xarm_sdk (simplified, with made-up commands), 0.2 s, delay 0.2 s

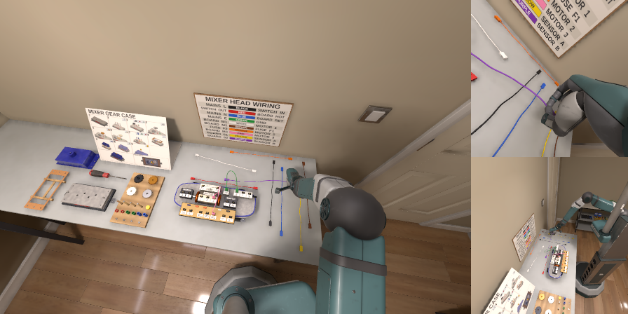R 262 586 70, 7 -1 -100, 25 97 1, 0, tips 17 40 107, 19 52 109, 6 45 62. Base. Head 82 58. Camera -51 241 930, 7 52 -85, 99 -14 0
arm.set_servo_cartesian([262.2, 585.6, 70.0, 179.6, 4.2, 165.4])
arm.set_gripper_position(0)
arm.move_thumb(17.3, 40.4, 107.1)
arm.move_index(19.0, 51.8, 108.6)
arm.move_middle(6.3, 45.2, 61.6)
base.move(0.0, 0.0, 0.0)
head.move(82.0, 58.1)

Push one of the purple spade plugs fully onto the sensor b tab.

arm.set_servo_cartesian([260.6, 585.9, 73.0, 179.8, 4.2, 165.3])
arm.move_thumb(19.6, 54.3, 98.2)
arm.move_index(22.3, 38.5, 99.0)
arm.move_middle(6.3, 45.2, 61.9)
base.move(-0.1, 0.0, 0.0)
